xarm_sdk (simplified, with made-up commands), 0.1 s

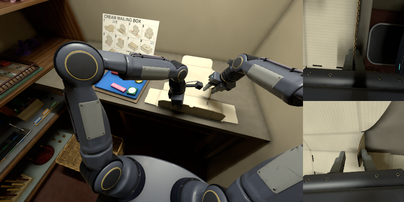R 561 -163 71, 23 25 -94, 5 -97 -25, 38. L 421 -26 48, 0 -26 -97, -100 0 0, 3. Base. Head 16 52. Camera 45 20 545, 59 17 -79, 28 -96 0
right.set_servo_cartesian([560.8, -163.4, 70.8, -165.2, -13.5, -0.3])
right.set_gripper_position(295)
left.set_servo_cartesian([420.5, -26.0, 47.8, -180.0, -14.9, -90.2])
left.set_gripper_position(20)
base.move(0.0, 0.0, 0.0)
head.move(16.0, 52.0)

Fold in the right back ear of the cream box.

right.set_servo_cartesian([572.1, -140.1, 55.2, -168.8, -12.4, 0.0])
right.set_gripper_position(294)
left.set_servo_cartesian([423.9, -27.5, 72.1, -179.9, -14.7, -90.4])
left.set_gripper_position(1)
base.move(0.0, -0.1, 0.0)
